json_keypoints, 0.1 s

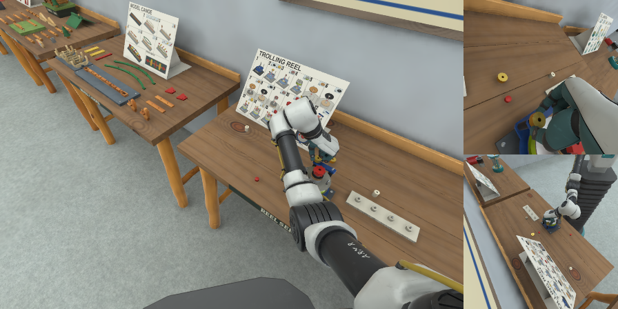R 501 -398 965, 0 0 -100, -33 -94 0, 8, tips 14 30 124, 16 63 125, 6 45 62, -10 43 56, -22 42 51. Base. Camera 69 -18 1554, 64 -11 -76, -18 -98 0
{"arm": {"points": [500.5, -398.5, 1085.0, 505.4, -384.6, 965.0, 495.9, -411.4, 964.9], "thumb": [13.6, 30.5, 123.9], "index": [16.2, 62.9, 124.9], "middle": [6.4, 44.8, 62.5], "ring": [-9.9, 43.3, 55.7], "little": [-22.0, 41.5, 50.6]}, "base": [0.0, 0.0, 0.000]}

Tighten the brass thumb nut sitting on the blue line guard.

{"arm": {"points": [500.0, -398.2, 1085.0, 503.9, -388.5, 965.0, 496.3, -407.0, 964.9], "thumb": [24.4, 59.6, 111.9], "index": [20.4, 36.1, 113.1], "ring": [-10.1, 42.7, 56.0], "little": [-21.3, 41.5, 51.4]}, "base": [0.2, -0.1, 0.000]}
